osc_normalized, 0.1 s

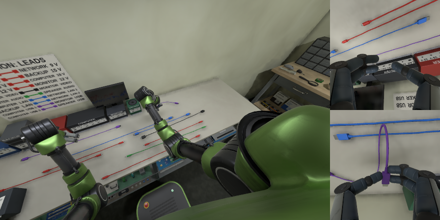R 639 -179 939, 14 0 -99, -5 100 -1, 9, tips 0 -12 128, 12 13 130, -12 14 130. L 560 331 1030, 26 -14 -96, 46 89 0, 25, tips 0 22 130, 12 -20 131, -12 -20 131. Base. Head -24 50. Camera 105 -31 1601, 58 -26 -77, -41 -91 0

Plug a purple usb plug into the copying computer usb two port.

[0.001, -0.007, -0.001, 0.000, 0.000, 0.000, 1.00, 0.000, 0.000, 0.000, 0.000, 0.000, 0.000, 0.000, 0.000, 0.000, 0.000, -0.008, 0.003, 0.004, 0.000, 0.000, 0.61, 0.000, 0.000, 0.000, 0.000, 0.000, 0.000, 0.000, 0.000, 0.000, 0.000, 0.039, 0.000, 0.000, 0.000]
